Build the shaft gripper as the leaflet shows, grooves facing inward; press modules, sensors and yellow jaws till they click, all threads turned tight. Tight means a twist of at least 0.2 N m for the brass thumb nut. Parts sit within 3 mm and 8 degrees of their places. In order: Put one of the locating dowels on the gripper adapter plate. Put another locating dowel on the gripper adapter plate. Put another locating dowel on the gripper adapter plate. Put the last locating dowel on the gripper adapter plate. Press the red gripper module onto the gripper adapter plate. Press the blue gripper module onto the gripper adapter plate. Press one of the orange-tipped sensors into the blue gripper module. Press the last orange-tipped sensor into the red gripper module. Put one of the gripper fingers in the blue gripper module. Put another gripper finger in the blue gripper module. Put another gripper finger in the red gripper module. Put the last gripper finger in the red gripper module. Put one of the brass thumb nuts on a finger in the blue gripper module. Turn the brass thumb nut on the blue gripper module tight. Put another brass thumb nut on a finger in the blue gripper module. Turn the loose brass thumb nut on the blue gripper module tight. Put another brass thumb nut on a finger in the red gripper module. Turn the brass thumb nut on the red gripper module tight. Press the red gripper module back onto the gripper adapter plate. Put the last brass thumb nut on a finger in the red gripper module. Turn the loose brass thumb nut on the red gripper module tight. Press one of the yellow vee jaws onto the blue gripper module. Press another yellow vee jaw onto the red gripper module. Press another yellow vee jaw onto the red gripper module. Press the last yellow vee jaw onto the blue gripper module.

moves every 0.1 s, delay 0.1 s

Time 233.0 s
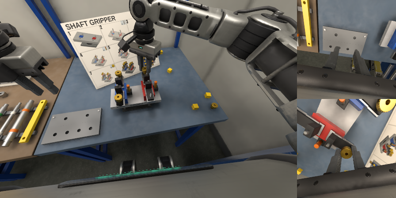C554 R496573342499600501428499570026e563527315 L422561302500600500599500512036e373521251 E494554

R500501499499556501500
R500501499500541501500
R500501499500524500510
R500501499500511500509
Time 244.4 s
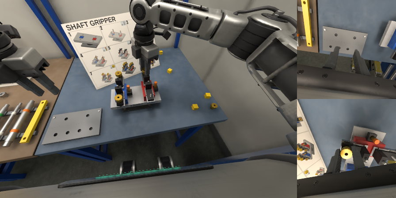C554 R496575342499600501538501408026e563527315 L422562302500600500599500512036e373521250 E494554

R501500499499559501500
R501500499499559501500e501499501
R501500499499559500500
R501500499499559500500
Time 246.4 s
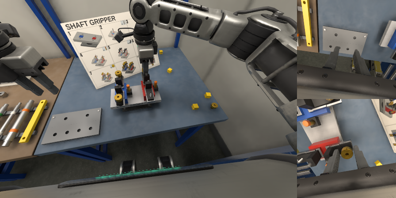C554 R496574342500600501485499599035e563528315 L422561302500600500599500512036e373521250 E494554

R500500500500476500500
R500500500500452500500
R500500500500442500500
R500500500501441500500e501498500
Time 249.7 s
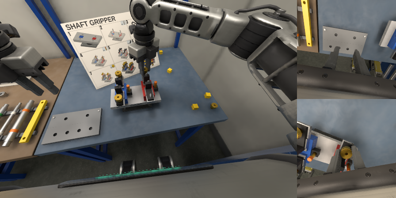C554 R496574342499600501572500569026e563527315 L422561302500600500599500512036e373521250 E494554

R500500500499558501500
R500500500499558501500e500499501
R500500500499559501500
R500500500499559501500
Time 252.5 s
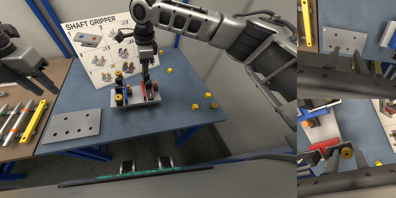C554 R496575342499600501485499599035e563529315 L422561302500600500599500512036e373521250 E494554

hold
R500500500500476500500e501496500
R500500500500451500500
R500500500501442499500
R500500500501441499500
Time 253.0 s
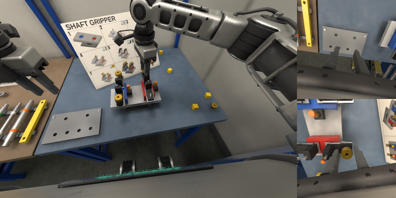C554 R496575342499600500452499588035e563528315 L422561302500600500599500512036e373521250 E494554

R500500500500441500500
R500500500500441500500e501497500
R500500500501441500500
R500500500501441500500
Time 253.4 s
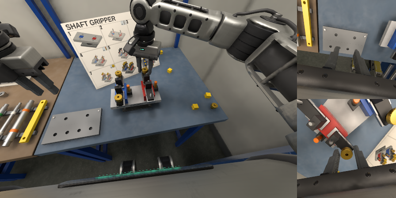C554 R496575342499600501400499509035e563528315 L422561302500600500599500512036e373521250 E494554

R500501500500442499500
R500500500501442499500e500498500
R500500500501441500500
R501500500501441500500
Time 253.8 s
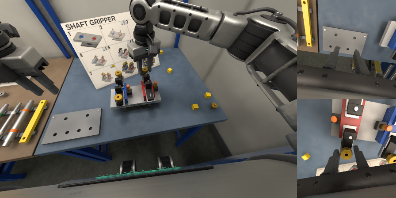C554 R496575342499600501422500438035e563528315 L422561302500600500599500512036e373521250 E494554

R500500500500441499500e500497500
R499500500500441499500
R499500500501441500500
R500500500501441500500
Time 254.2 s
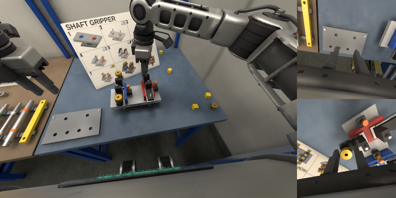C554 R496575342499600500498500400035e563527315 L422561302500600500599500512036e373521251 E494554

R501500500501441500500
R500500500501442499500e500497501
R500500500501442499500
R500499500500441500500
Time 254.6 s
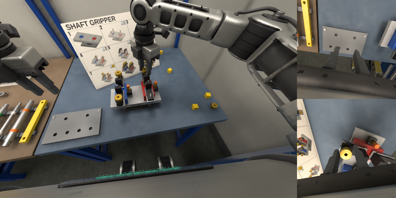C554 R496575342499600501575501434035e563527315 L422561302500600500599500512036e373521251 E494554

R500500500500441500500
R500500500501441500500e500498501
R500500500501441500500
R500500500501444500500
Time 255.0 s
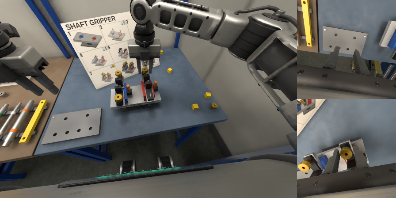C554 R496575342499600501597501526035e563527315 L422561302500600500599500512036e373521250 E494554

R500500500500459499500
R500500500500476499465
R500500500500489500500
hold
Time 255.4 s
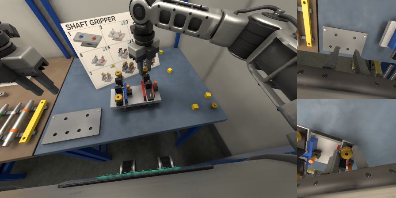C554 R496575342500600500570500571026e563527315 L422561302500600500599500512036e373521250 E494554

hold
hold
hold
R500500500500523501500e501498501
R500500500500547501500
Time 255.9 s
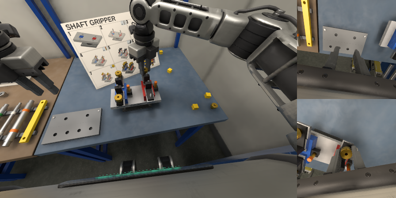C554 R496575342499600501572500569026e563527315 L422561302500600500599500512036e373521250 E494554

R500500500500556501500
R500500500499556501500e500500501
R500500500499556501500
R500500500499557501500
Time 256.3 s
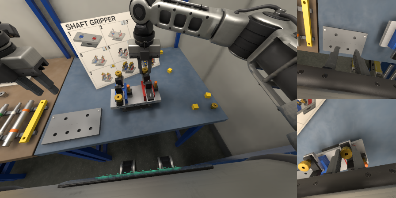C554 R496575342499600501599501484026e563527315 L422561302500600500599500512036e373521250 E494554

R500500500499557501500e502500500
R500500500500556501500
R501500500500556501500
R501500500500557501500
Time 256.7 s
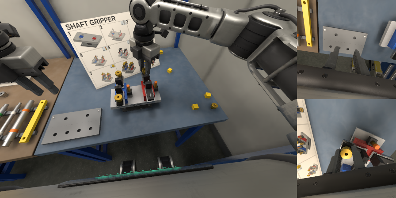C554 R496575342499600501555501416026e563527315 L422561302500600500599500512036e373521250 E494554

R501500500499557500500e501499500
R501500500499556500500
R501500499499556500500
R501500499499557500500
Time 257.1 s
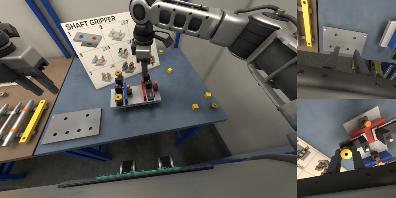C554 R496575342499600501484501401026e563527315 L422561302500600500599500512036e373521251 E494554

R501500499499557501500e502499500
R501500499499556501500
R501500499499556501500
R501500499499556501500
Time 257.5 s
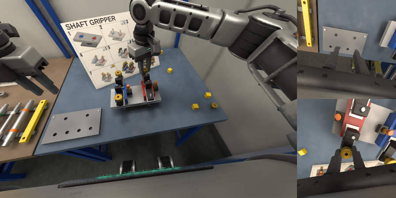C554 R496575342499600501416500446026e563527315 L422561302500600500599500512036e373521250 E494554

R501500498499556501500
R500500498499557501500e501499500
R500500498499557501500
R500501498499555501500
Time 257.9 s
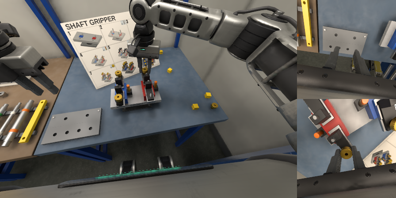C554 R496575342500600501404499526026e563527315 L422561302500600500599500512036e373521250 E494554

R500500498499550501500
R500500500499543501500
R501500501499533501500e501500500
R500500500500524501500
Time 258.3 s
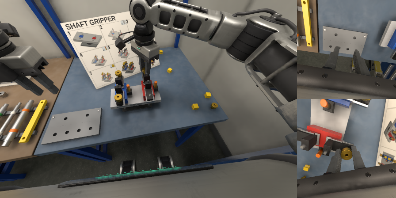C554 R496575342499600500441499581026e563529315 L422561302500600500599500512036e373521251 E494554

R500500500500514500500
R500500500500506500500
hold
hold
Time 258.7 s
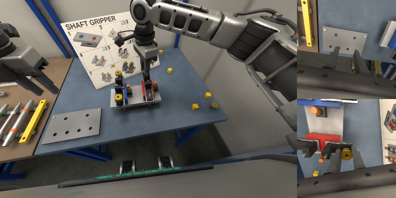C554 R496575342499600500455499589026e563528315 L422561302500600500599500512036e373521250 E494554

R500500500500501500510
hold
hold
hold
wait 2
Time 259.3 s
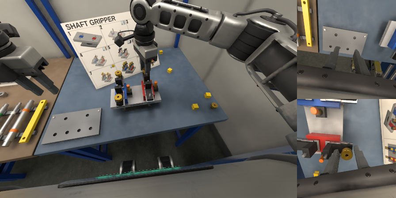C554 R496575342499600500456499590036e563529315 L422561302500600500599500512036e373521251 E494554

R500488500
R500476500500499500500
R501470496501491500500
R503472491500480500500
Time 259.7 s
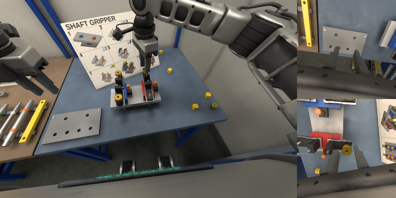C554 R496568342499600500454499589036e563526315 L422561302500600500599500512036e373521251 E494554

R506480486500467499500
R507490482500458499500e511493498
R507498480500453499500
R507504479500453500500e515494497
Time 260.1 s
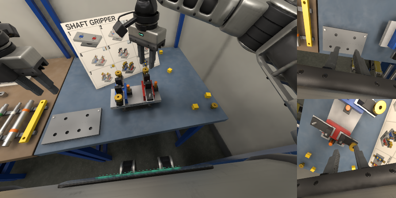C554 R499561334500600501411499546036e567522314 L422561302500600500599500512036e373521251 E494554

R507511480499456500500e515498497
R507516483499461499540e511504498
R504520488499472499540
R502521494500485500540
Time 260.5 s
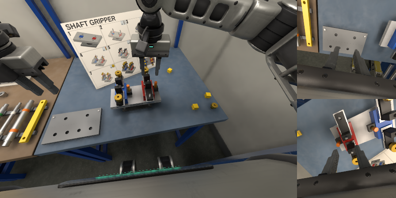C554 R502567327500600500400500492072e572523313 L422561302500600500599500512036e373521251 E494554

R501513497500494500518
R500505499
hold
hold
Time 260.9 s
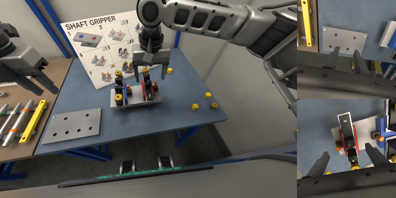C554 R502571326500600500401500487090e572525313 L422561302500600500599500512036e373521251 E494554

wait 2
R500510501
R500522501
R501529500
R500528500
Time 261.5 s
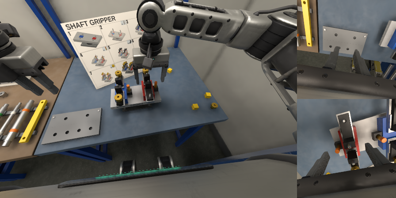C554 R502577326500600500401500487090e572529313 L422561302500600500599500512036e373521250 E494554

R500523500
R500516500
R500508500
R500503500
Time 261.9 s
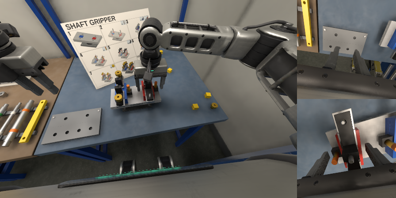C554 R502585326500600500401500487090e573533313 L422561302500600500599500512036e373521250 E494554

hold
R500500500500500500460
R500500500500500500460
R500500500500500500460
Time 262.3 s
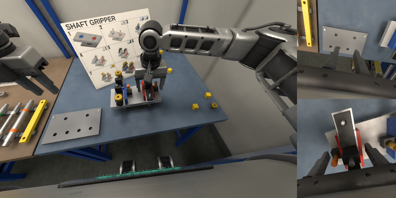C554 R502586326500600500401500487070e573533313 L422561302500600500599500512036e373521251 E494554

R500500500500500500490
R500500500500500500490
R500500500500500500490
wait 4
R500500500500499500500
R500500500500496500500
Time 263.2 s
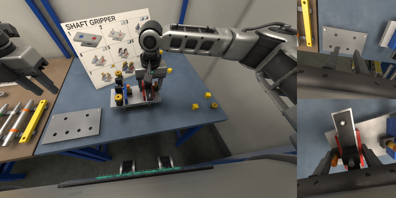C554 R502586326500600500401500487070e573533313 L422561302500600500599500512036e373521251 E494554

R500499500500495500500
R501497500
R500494500
R500492500
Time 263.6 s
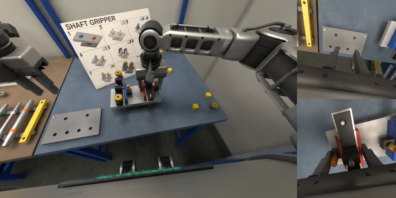C554 R502586326500600500402500482070e573533313 L422561302500600500599500512036e373521250 E494554

R500492500
hold
hold
R500494500
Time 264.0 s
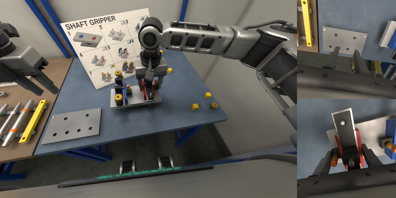C554 R502584326500600500402500482070e573532313 L422561302500600500599500512036e373521250 E494554

hold
hold
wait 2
R500499499
R500500499
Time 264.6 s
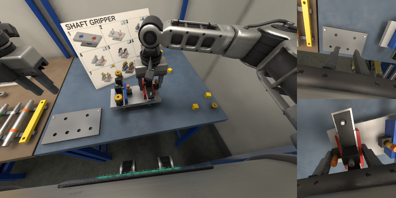C554 R502584326500600500402500482070e573532313 L422561302500600500599500512036e373521250 E494554

R500501500
R500502500
R500503500
R500503500
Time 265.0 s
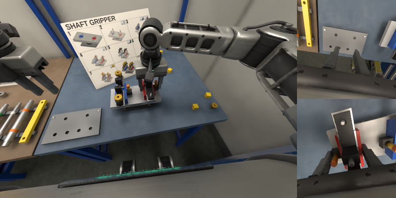C554 R502585326500600500402500482070e573533313 L422561302500600500599500512036e373521250 E494554

R500503500
R500504500
R500507500
R500509500
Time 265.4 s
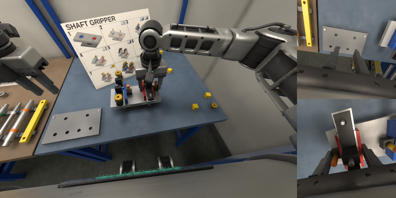C554 R502586327500600500402500482070e573533313 L422561302500600500599500512036e373521251 E494554

R500511500
R500498500500500500500
hold
hold
